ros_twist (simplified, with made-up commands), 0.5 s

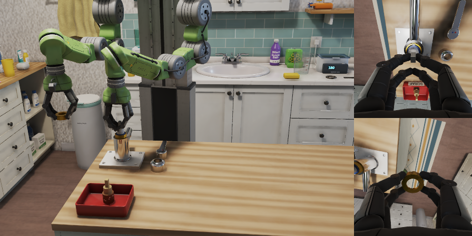R 554 -164 200, 0 0 -100, 41 -91 0, 27, tips 19 -22 146, 18 21 146, -18 23 145, -18 -24 146. L 501 28 155, -1 -3 -100, -20 98 -3, 3, tips 19 10 145, 18 -9 145, -18 -6 145, -18 4 145. Base. Camera 1562 591 633, -89 -29 -36, -30 95 -2

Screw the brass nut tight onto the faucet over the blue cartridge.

right_twist: {linear: {x: 0.000, y: 0.000, z: 0.000}, angular: {x: 0.00, y: 0.00, z: 0.00}}
right_gripper: {position: 0.012}
right_thumb: {thumb_x: 0.000, thumb_y: 0.000, thumb_z: 0.000}
right_index: {index_x: 0.000, index_y: 0.000, index_z: 0.002}
right_middle: {middle_x: 0.000, middle_y: 0.000, middle_z: 0.000}
right_ring: {ring_x: 0.000, ring_y: 0.002, ring_z: 0.000}
left_twist: {linear: {x: 0.001, y: 0.001, z: 0.003}, angular: {x: 0.00, y: 0.00, z: 0.00}}
left_gripper: {position: 0.008}
left_thumb: {thumb_x: 0.000, thumb_y: 0.052, thumb_z: 0.026}
left_index: {index_x: 0.000, index_y: -0.072, index_z: 0.043}
left_middle: {middle_x: 0.000, middle_y: -0.066, middle_z: 0.042}
left_ring: {ring_x: 0.000, ring_y: 0.065, ring_z: 0.044}
cmd_vel: {linear: {x: 0.000, y: 0.000}, angular: {z: 0.000}}
